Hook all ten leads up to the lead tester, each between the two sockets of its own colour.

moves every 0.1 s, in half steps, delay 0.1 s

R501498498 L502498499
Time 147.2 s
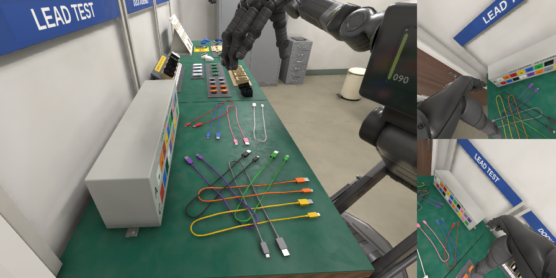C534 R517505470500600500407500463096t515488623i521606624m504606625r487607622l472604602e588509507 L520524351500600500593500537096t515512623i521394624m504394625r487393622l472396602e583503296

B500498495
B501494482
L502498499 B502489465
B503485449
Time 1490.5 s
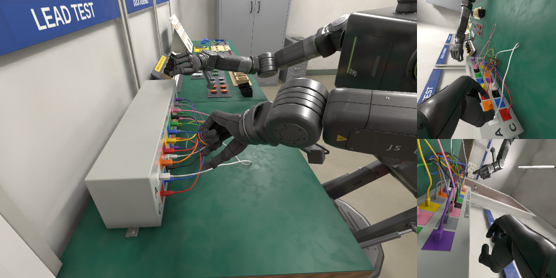C534 R463560441410515459534462414006t517532606i518562608m506543574r490540566l479539559e566573511 L497573340433574498503500400015t515474624i515432625m506456574r490460566l479461560e596526281

R474518594493508477500e504482520
R476516587494508479500e501478516
R480514577495508483500e498480513
R484512559494506487500e498486507
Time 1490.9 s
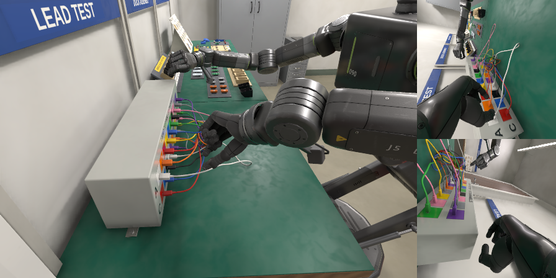C534 R457565459411527463522454414006t517532606i518562608m506543574r490540566l479539559e568570515 L497573340433574497503500400015t515474624i515432625m506456574r490460566l479461560e596526280

R490508543497504490500
R494502523498502494500
hold
hold
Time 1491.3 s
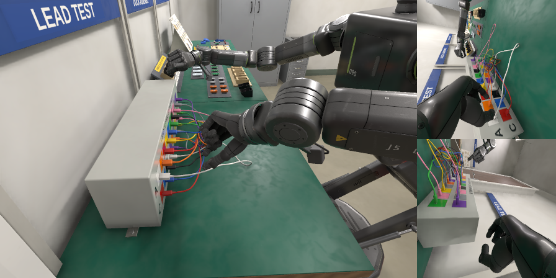C534 R455567469412532465516450415006t517532606i518562608m506543574r490540566l479539559e567568517 L497573340433574497503500400015t515474624i515432625m506456574r490460566l479461560e596526281

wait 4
Ri500500501
Rt512506502i500506503m500500505r500500501
Rt534521500i497536510m499511532r499500517l500499504
Rt545538489i501563501m497554551r496527548l497508529
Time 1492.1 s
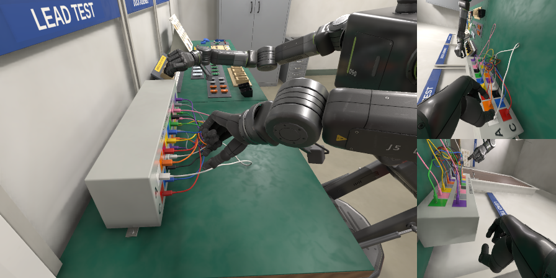C534 R455567469412532465516450415006t520533607i518564609m506543575r490540566l479539559e567568517 L497573340433574497503500400015t515474624i515432625m506456574r490460566l479461560e596526280

Rt535550475i506563489m498598528r493579545l487543544
Rt508552468i510543480m500596493r493597514l478573526
Rt492537474i508519486r496574483l484570498
Rt492517486i504504496m501510492r500523488l494537487
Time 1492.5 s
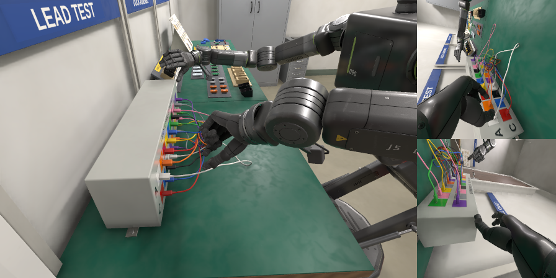C534 R455567469412532465516450415034t569576592i520630608m503619625r485592621l469562601e567568517 L497573340433574497503500400015t515474624i515432625m506456574r490460566l479461560e596526280

Rt495502500i502496504m500490507r501503497l500513491
Rt496491511i502488511m500444521r501478513l501497502
Rt488484518i502477517m500404494r504426509l508459513
Rt479481517i503480514m501409453r507404471l516424492
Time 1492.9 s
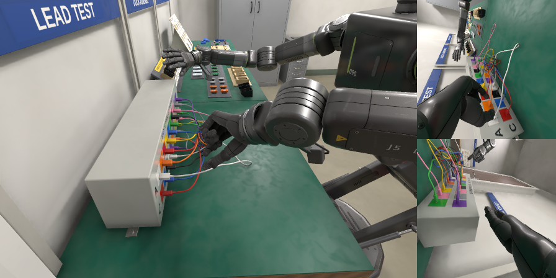C534 R455567469412532465516450415018t559600578i527636605m504630620r483632609l460616592e567568517 L497573340433574497503500400015t515474624i515432625m506456574r490460566l479461560e596526280

Rt478486510i501482510m503451439r506431444l516432460
Rt485491505m501490461r503475450l515467454
Rt494497500r500498479l505496474
Rt499497500m500501496r500500494l501501491
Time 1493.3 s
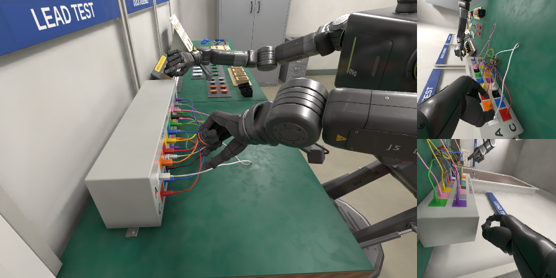C534 R455567469412532465516450415000t534581595i529612621m505540568r490537567l478537564e567568517 L497573340433574497503500400015t515474624i515432625m506456574r490460566l479461560e596526280

Rt504498500r500501496l500500496
Rt506484515m500500499
Rt498479520
Rt494480517r500500499
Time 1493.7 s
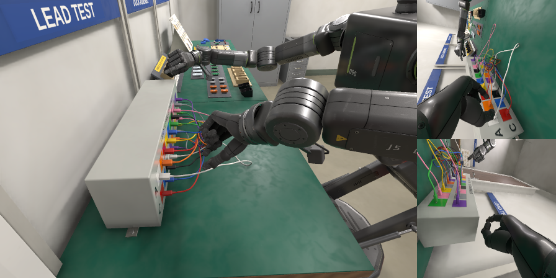C534 R455567469412532465516450415000t537575598i529610621m505541564r490537560l478537555e567568517 L497573340433574497503500400015t515474624i515432625m506456574r490460566l479461560e596526280

Rt491482511
Rt491485507
Rt491486506
Rt491487504
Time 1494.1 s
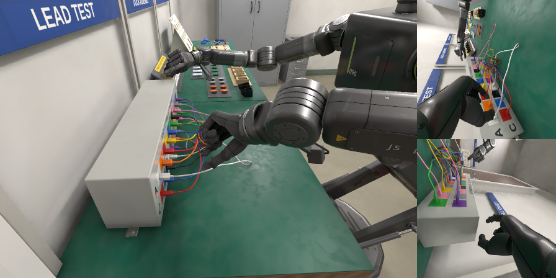C534 R455567469412532465516450415010t528550618i529610621m506540564r490537559l478537555e567568517 L497573340433574497503500400015t515474624i515432625m506456574r490460566l479461560e596526280

Rt492488503
Rt494489502
Rt496490501
Rt498490501
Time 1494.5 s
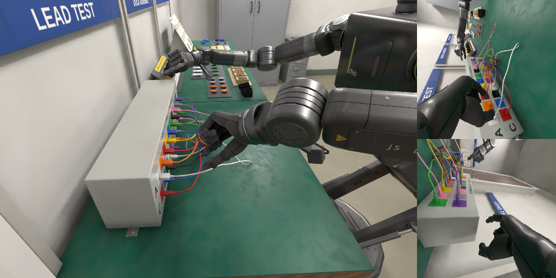C534 R455567469412532465516450415025t518535622i529610621m506540564r490537559l478537555e567568517 L497573340433574497503500400015t515474624i515432625m506456574r490460566l479461560e596526280

Rt499492500
Rt499493501
R517498501504502501500t499495501
R543496504511502501500
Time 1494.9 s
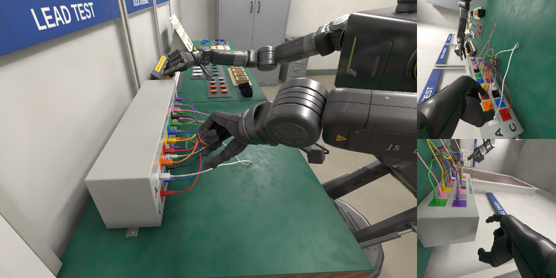C534 R455567469412532465516450415036t516525623i529610621m506540564r490537559l478537555e567568517 L497573340433574497503500400015t515474624i515432625m506456574r490460566l479461560e596526280

R573496507520504502500
R597492510526504503500
R602502505530504501500e578456579
R591518497534504502500e566446566
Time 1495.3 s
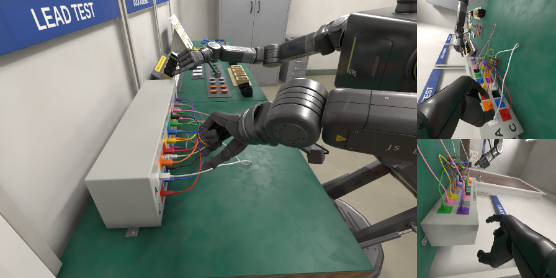C534 R467567470411535471514461409039t515522624i529610621m506540564r490537559l478537555e578566528 L497573340433574498503500400015t515474624i515432625m506456574r490460566l479461560e596526280

R574536488536504502500e548444548
R557544483538506501500e529446533
R545546482536506502500e512452519
R534544481530506501500e502458512
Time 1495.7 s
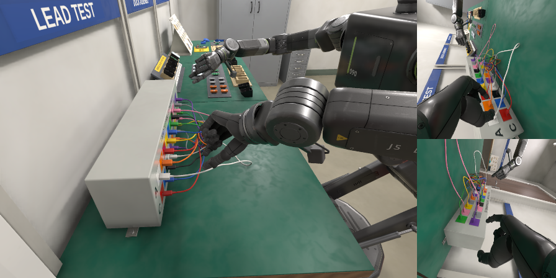C534 R482573469410540484510484402039t515522624i529610621m506540564r490537559l478537555e589555539 L497573340433574497504500400015t515474624i515432625m506456574r490460566l479461560e596526281

R524540482525504501500e493468504
R505546475521504502500
R482556468519506501500
R465556467515506500500
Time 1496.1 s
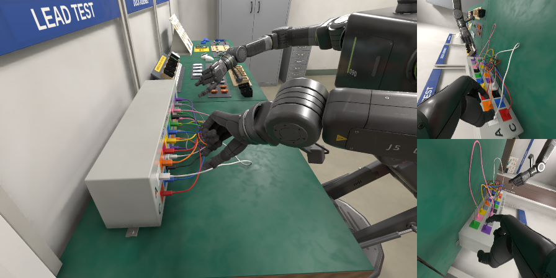C534 R487582466409540495507503400039t515522624i529610621m506540564r490537559l478537555e588549540 L497573340433574497503500400015t515474624i515432625m506456574r490460566l479461560e595526281

R458544473509504502500
R461528482504502501500
R467516487
R477508494
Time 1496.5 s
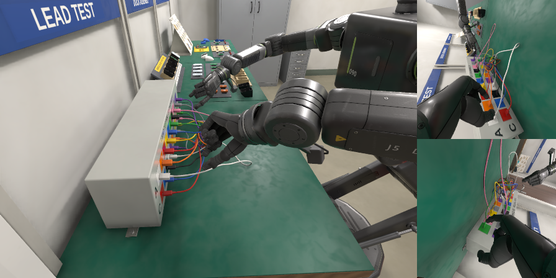C534 R479592460409540500504510401039t515522624i529610621m506540564r490537559l478537555e579556533 L497573340433575497503500400015t515474624i515432625m506456574r490460566l479461560e596526281

R489502497
hold
hold
hold
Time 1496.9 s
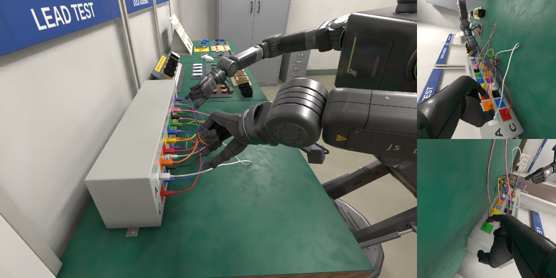C534 R475593459409541500504510401039t515522624i529610621m506540564r490537559l478537555e577556531 L497573340433574497503500400015t515474624i515432625m506456574r490460566l479461560e596526281

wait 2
R498498501
R492498500
R489498499
R489498499
R492498500
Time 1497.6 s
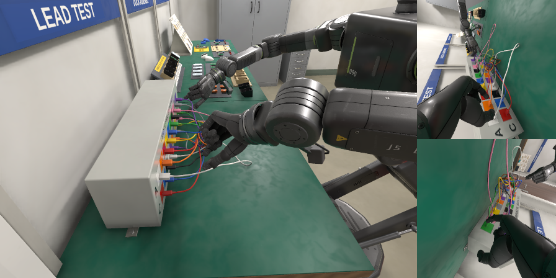C534 R474593459409541501504510401039t515522624i529610621m506540564r490537559l478537555e576556530 L497573340433574497504500400015t515474624i515432625m506456574r490460566l479461560e596526281

R494498500
R496498501
R496498499
R496498501
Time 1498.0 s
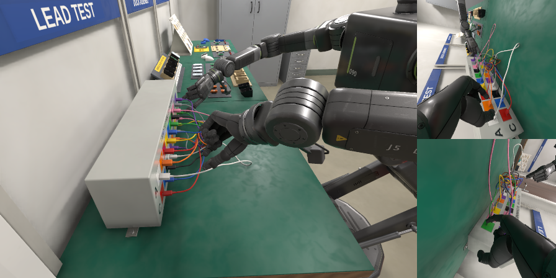C534 R472593459409541500504510401039t515522624i529610621m506540564r490537559l478537555e574556529 L497573340433574497503500400015t515474624i515432625m506456574r490460566l479461560e596526281

R496498501
hold
R498496501
hold
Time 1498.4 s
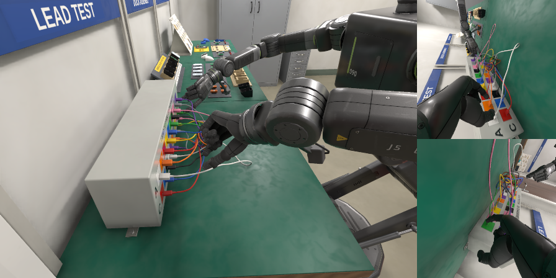C534 R472594459409541500504510401039t515522624i529611621m506540564r490537559l478537555e574555529 L498573340433574497503500400015t515474624i515432625m506456574r490460566l479461560e596526281

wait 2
R496498501
hold
R495498504
R493498504
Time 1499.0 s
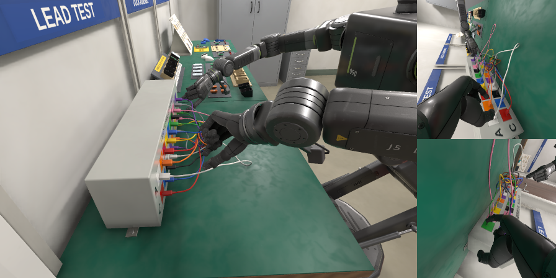C534 R472593459409541500505510401039t515522624i530611621m506540564r490537559l478537555e574555529 L498573340433574497503500400015t515474624i515432625m506456574r490460566l479461560e596526281

R493498504
R493498504
hold
R492498502
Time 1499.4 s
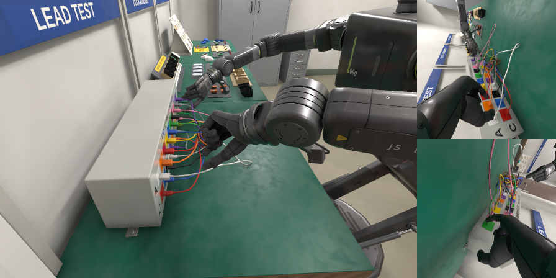C534 R471593459409541499505510401040t515522624i531612620m506540564r490537559l478537555e573555529 L498573340433574497503500400015t515474624i515432625m506456574r490460566l479461560e596526281

hold
hold
R493500504
R493500504501504502500
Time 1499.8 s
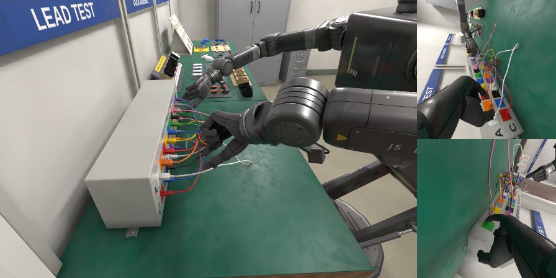C534 R471593459409541499505510401040t515522624i531612620m506540564r490537559l478537555e573554529 L498573340433574497503500400015t515474624i515432625m506456574r490460566l479461560e595526281

hold
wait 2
R492496502
R492494502
R491494505
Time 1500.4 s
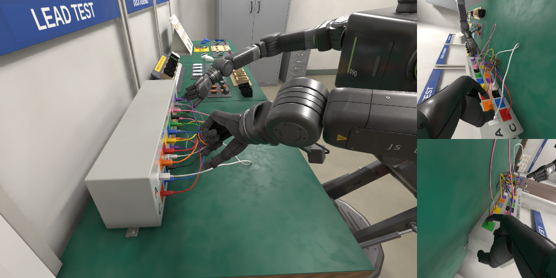C534 R471594459409541500505511401040t515522624i531613620m506540564r490537559l478537555e573555529 L498573340433574497503500400015t515474624i515432625m506456574r490460566l479461560e596526281

R489494505
R489494505
R490494503
R490494503
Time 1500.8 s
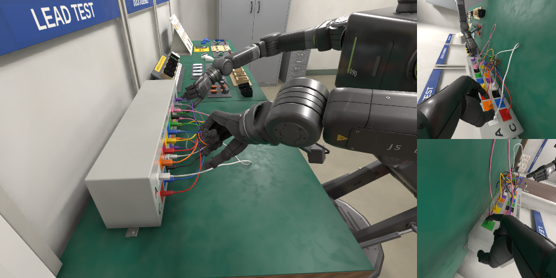C534 R471593459409541500505511401040t515522624i532614620m506540564r490537559l478537555e573554529 L498573340433574497503500400015t515474624i515432625m506456574r490460566l479461560e596526281

R489494503
R489496505
R487498506
hold
